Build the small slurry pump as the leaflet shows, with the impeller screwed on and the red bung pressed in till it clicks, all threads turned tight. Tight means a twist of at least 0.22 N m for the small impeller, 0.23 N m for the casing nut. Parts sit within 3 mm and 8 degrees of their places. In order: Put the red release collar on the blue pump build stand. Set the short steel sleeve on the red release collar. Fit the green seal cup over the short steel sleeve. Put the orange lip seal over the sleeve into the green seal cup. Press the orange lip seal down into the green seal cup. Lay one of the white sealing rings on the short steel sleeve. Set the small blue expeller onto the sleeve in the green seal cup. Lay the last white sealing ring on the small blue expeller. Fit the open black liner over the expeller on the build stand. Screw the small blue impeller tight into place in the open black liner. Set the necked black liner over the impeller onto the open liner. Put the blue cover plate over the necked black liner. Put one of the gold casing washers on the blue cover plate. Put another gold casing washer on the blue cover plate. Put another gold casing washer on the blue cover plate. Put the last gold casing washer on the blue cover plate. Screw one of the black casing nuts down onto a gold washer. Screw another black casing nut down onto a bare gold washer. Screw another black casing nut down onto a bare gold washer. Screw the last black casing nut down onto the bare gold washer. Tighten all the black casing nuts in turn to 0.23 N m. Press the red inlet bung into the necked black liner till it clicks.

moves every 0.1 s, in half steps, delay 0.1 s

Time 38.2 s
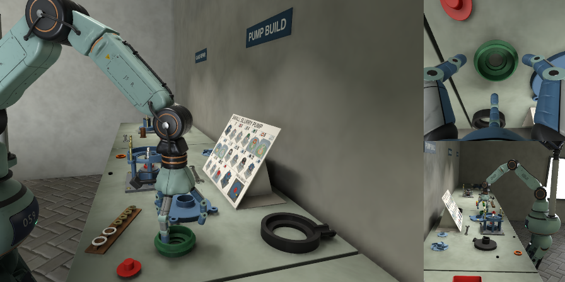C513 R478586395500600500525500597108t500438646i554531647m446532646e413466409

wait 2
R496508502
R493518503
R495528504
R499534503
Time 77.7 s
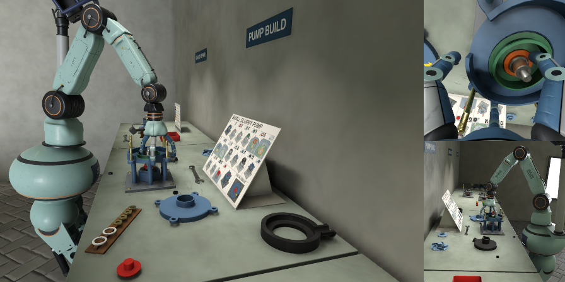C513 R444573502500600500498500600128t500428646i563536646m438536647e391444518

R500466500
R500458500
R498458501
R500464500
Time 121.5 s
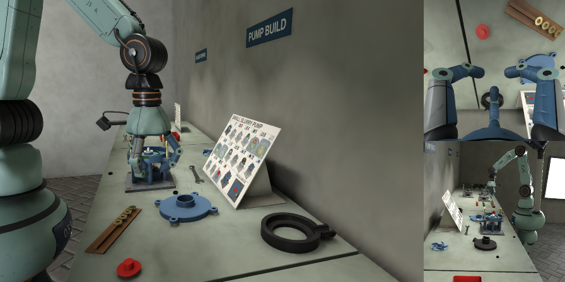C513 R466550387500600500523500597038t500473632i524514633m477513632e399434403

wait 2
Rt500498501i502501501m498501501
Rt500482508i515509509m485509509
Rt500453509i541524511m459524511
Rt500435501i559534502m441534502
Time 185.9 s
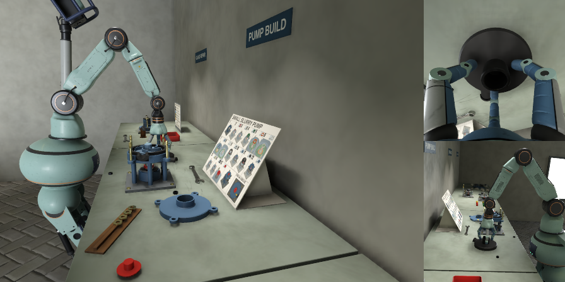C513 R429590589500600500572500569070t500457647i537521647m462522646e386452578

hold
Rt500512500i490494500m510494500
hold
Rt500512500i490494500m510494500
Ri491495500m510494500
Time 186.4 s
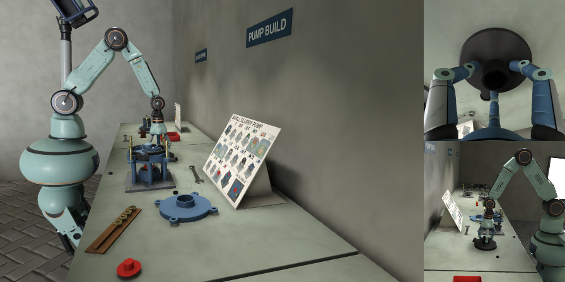C513 R429590589500600500572500569052t500467647i530517647m470517647e386452578

Rt500505500i500500499m500501500
Rt500505498i493496497m506497498
Rt500513495i482490492m517491493
Rt500520491i472484487m527485487
Rt500521491i471483486m528484486
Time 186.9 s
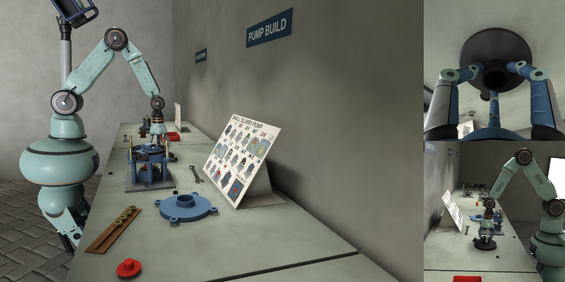C513 R429590589500600500572500569046t500471646i528516646m472516647e386452578

Ri472484486
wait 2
R500492500i472485486
R500486500
R500476500
R500466500
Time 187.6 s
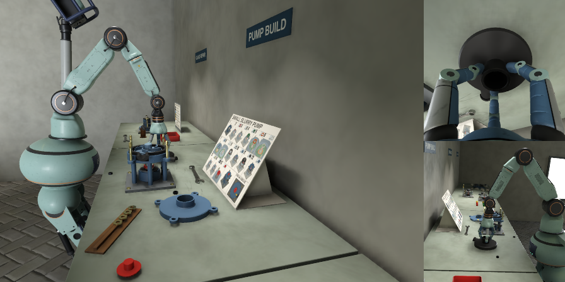C513 R429588589500600500572500569045t500472646i528516646m472515646e384450578

R499442498500508500500
R500424496500516500500
R499408489500522500500
R500402482500526500500
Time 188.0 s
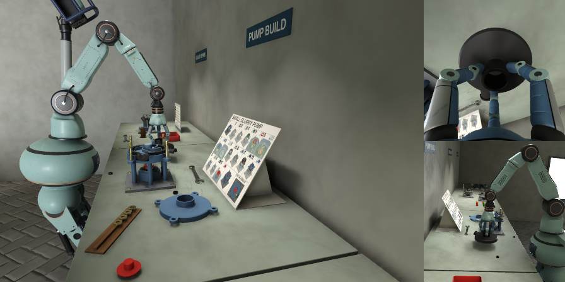C513 R429573588500600500579500561045t500472646i528516646m472515646e374443574

R502398471500528500500
R501402460501526502500
R504410447500526500500
R505420436500526500500
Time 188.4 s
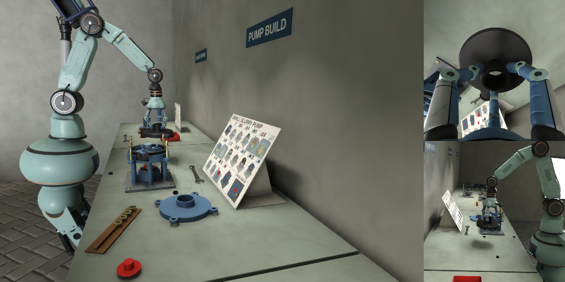C513 R430551579500600500590500544045t500472646i528516646m472515646e360436569

R506436422500526500500m528486486
R507450411498528501500
R507466402498528501500
R508478399498526501500
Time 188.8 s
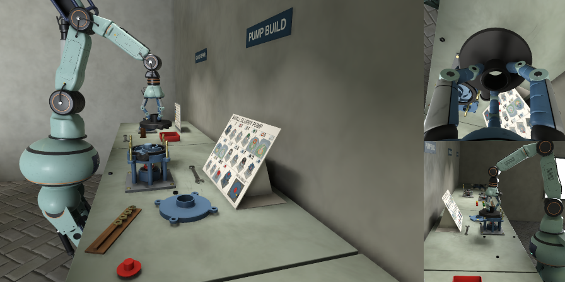C513 R431541563500600500596500527045t500472646i528516646m472516646e355434565

R508484395498526501500
R506488395498526501500
R507490397497528499500
R509492396497528499500
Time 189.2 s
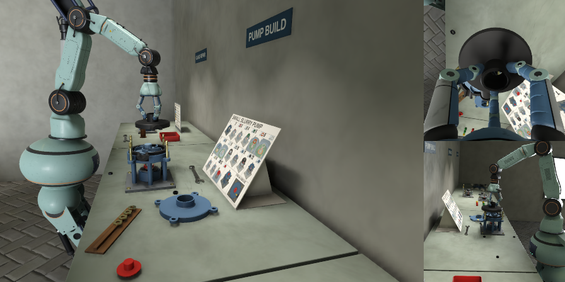C513 R432538537499600501600501504045t500472646i528516646m473516646e358435559

R508500395500526500500
R508510399500526500500
R508528408497526499500
R507542424497524499500
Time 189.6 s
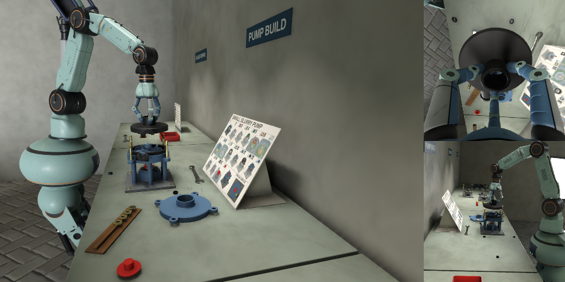C513 R434541515500600501599501484045t500472646i528516646m473516646e365439551

R504548452497518499500
R501546479497510499500
R500534496498504501500i471486486
R500520500
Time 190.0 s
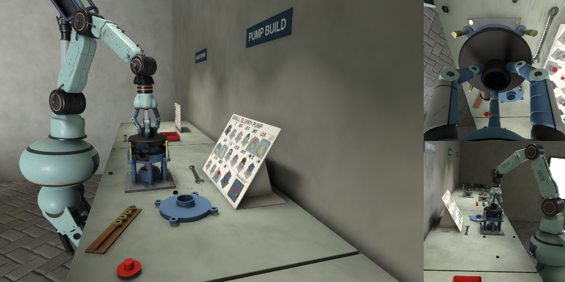C513 R434550508499600500597501475045t500472646i528516646m473516646e370442546

hold
hold
hold
hold
hold
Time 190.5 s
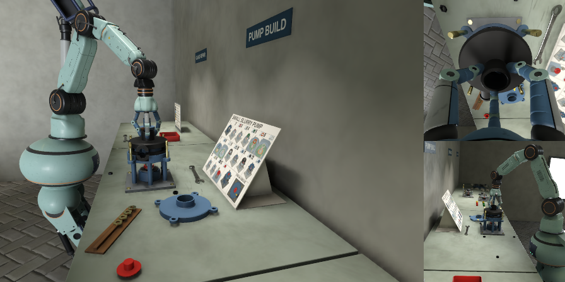C513 R434552508499600500597501475045t500472646i528516646m472516646e371442546

Rm529487485
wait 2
R498500501499500498500
R496504502499498498500
R496504502
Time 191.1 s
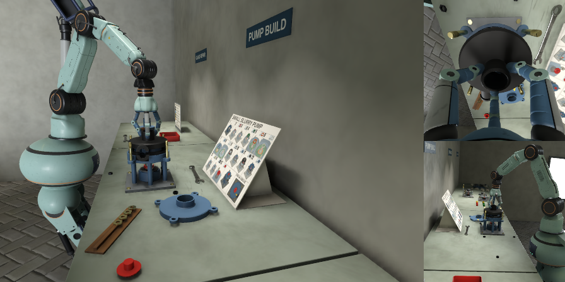C513 R434552508500600500597500475045t500472646i528516646m473516646e370442546

R498506501
R500506500
R500506500
R500504500
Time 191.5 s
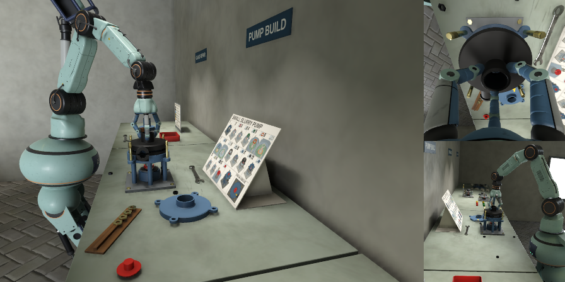C513 R434554509500600500597500476045t500472646i528516646m473516646e371443546

R498504501
R498504501
R500504500
R500504500
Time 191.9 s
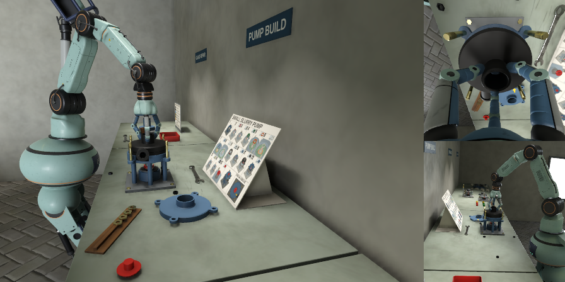C513 R434556509500600500597500476045t500472646i528516646m473517646e372443545

R500502500
hold
hold
R500498500
Rt500519492i471487487
hold
hold
R500498500
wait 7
R500500500t500515494i476489490m523488489
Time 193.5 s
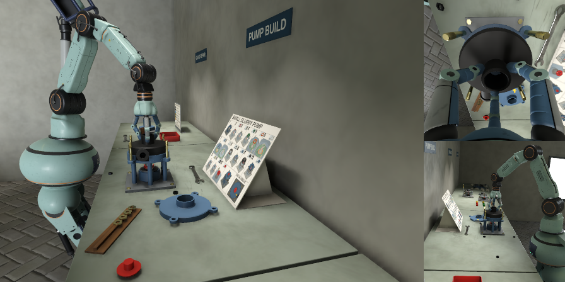C513 R434556509500600500597500476047t500472646i528517647m472517646e372443545

R500502500t500506498i490496497m509495497
R500504500t500499500i501500500m499500500
Rt500497500i503501500m498502500
Rt500495500i504502500m497502500
R500504500t500483500i512507500m488507500
Ri512507500m488507500
Rt500489500i507504500m492504500
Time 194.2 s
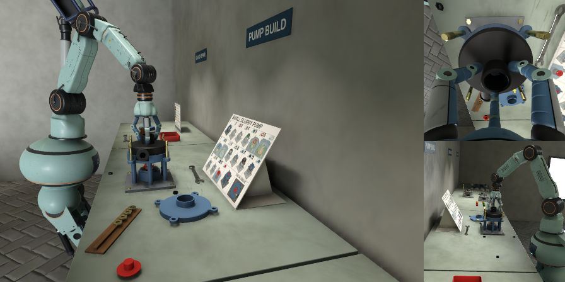C513 R434556509500600500597500476064t500461646i535521647m465521647e372443545

hold
hold
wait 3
R500496500
R500490500
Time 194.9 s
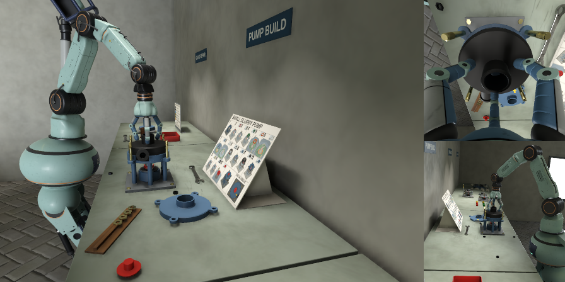C513 R434556509500600500597500476076t500454646i540523647m460523647e372443545

R500482500
R500476500
R498464501
R498450501
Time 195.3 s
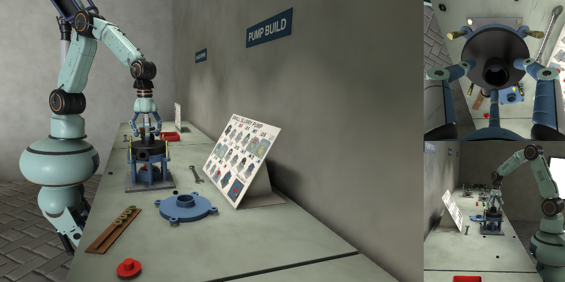C513 R434550509500600500597500476076t500454646i540523647m460523647e369441547

R500444500
R500444500
R500456500
R500468500
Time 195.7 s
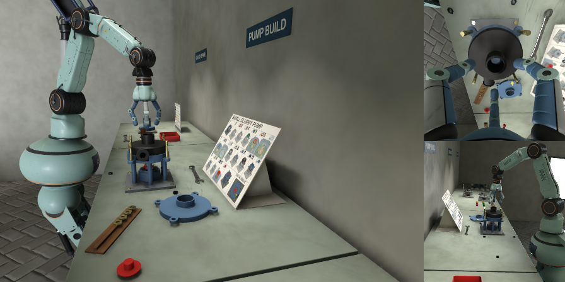C513 R434539509500600500597500475076t500454646i540523647m460523646e365439549

R500486500
hold
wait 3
B500499500
B499497500
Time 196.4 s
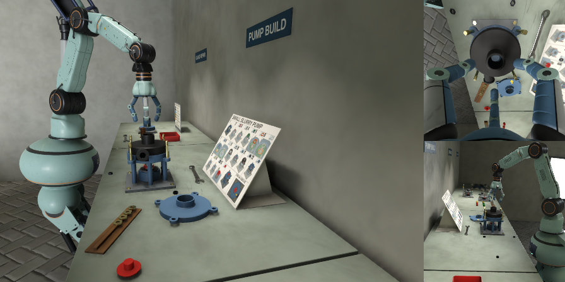C513 R434537509500600500597500475076t500454646i540523647m460523647e364439549

B497493500
B495488500
B494484500
B493480500
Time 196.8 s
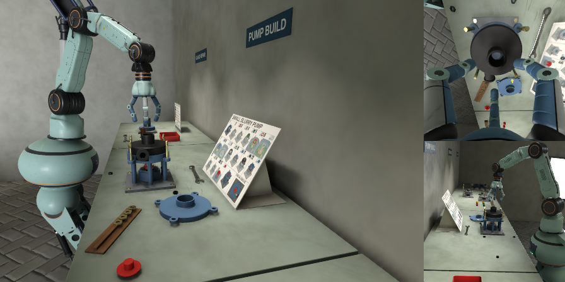C513 R433537506500600500597500475076t500454646i540523647m460523647e364439546

B491476500
B490474499
B489471499
B488468500
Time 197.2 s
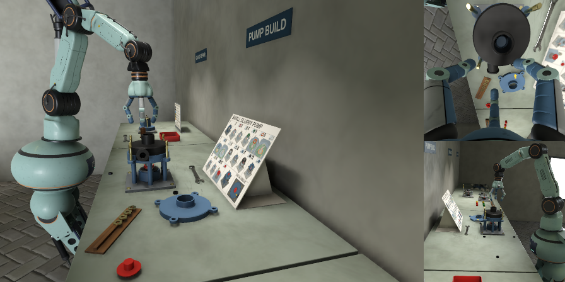C513 R432537493500600500597500475076t500454646i540523647m460523647e363439532

B487466500
B486465500
B486464500
B486463500
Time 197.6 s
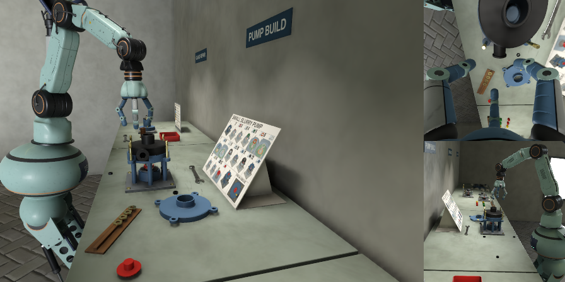C513 R431537477500600500597500475076t500454646i540523647m460523646e362439515

B486462499
B486463499
B486463500
B486465500
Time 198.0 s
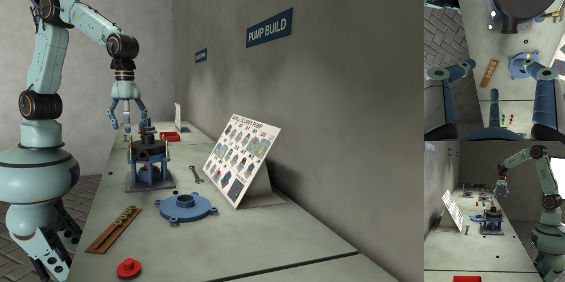C513 R430537459500600500597500475076t500454646i540523647m460523647e360439498

B487466500
B488468499
B489471499
B490474500
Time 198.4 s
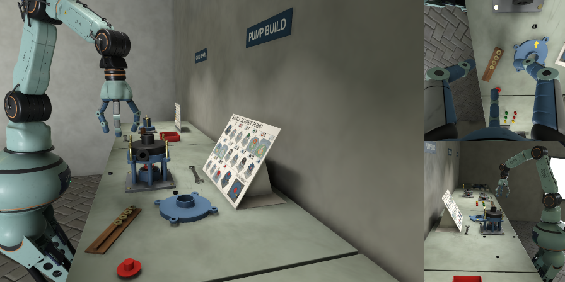C513 R428537443500600500597500475076t500454646i540523647m460523647e359439482

B491477500
B492480500
B494483500
B495487500
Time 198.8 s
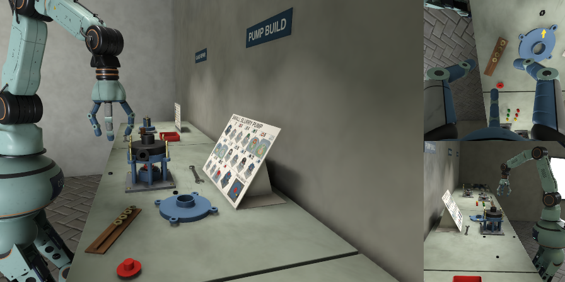C513 R427537433500600500597500475076t500454646i540523647m460523647e358439473

B497492500
B498496500
hold
hold
